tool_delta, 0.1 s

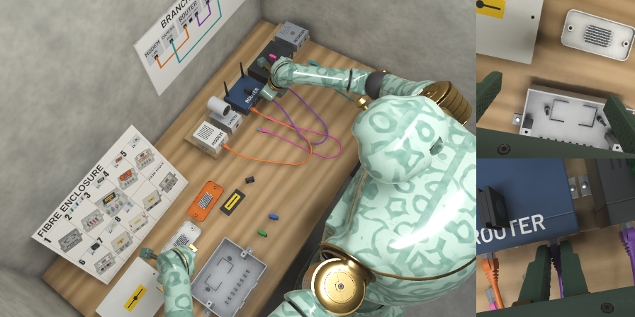R -41 1242 867, -34 91 25, 59 -1 81, 12. L -299 1146 234, -21 96 15, 58 0 81, 110. Base. Camera 1303, -10 89 44, 99 11 0

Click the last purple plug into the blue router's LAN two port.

R497500498500500500515 L499500499500500500500 B500500500
